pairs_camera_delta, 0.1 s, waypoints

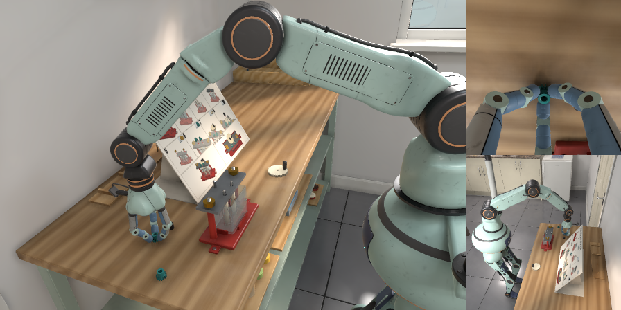R -196 198 869, 8 87 49, 77 -36 52, 14, tips 0 -14 147, 13 8 147, -13 7 148. Base. Camera 1421, -7 -87 -49

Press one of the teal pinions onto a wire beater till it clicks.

position x=+1 y=-17 z=-9 rotation rx=+0.1 ry=+0.4 rz=+0.3 grip=-14 thumb thumb_x=+0 thumb_y=+9 thumb_z=-3 index index_x=-8 index_y=-5 index_z=-5 middle middle_x=+10 middle_y=-6 middle_z=-6 | base forward=+0 left=+0 turn_left=+0.0
